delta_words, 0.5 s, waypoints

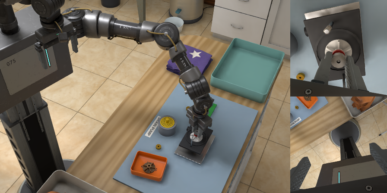R -285 808 967, 0 100 0, -73 0 -69, 110. L 222 1324 1063, 0 100 0, 61 0 -80, 25. Base. Camera 2281, 0 72 70, 100 1 0

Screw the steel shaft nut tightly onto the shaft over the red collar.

R right 1 tipaway 0 L down 1 ccw 55 open 12
